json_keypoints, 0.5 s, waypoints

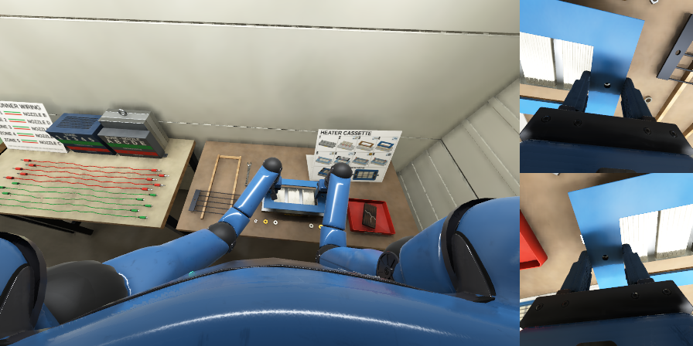R 436 -338 106, 0 1 -100, 16 99 1, 49. L 477 -81 105, -1 0 -100, 16 99 0, 49. Base. Camera 100 -4 893, 53 -4 -85, -7 -100 0
{"right": {"points": [435.6, -340.1, 225.5, 430.6, -372.4, 105.0, 441.5, -304.5, 106.0]}, "left": {"points": [477.9, -80.8, 224.6, 482.6, -46.7, 104.7, 471.7, -114.5, 104.6]}, "base": [0.0, 0.0, 0.000]}

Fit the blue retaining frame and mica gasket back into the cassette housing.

{"right": {"points": [437.0, -340.2, 222.3, 432.1, -368.5, 102.2, 441.3, -311.7, 102.3]}, "left": {"points": [477.6, -79.9, 222.5, 482.5, -51.0, 102.6, 473.2, -108.0, 102.4]}, "base": [0.0, 0.1, 0.000]}
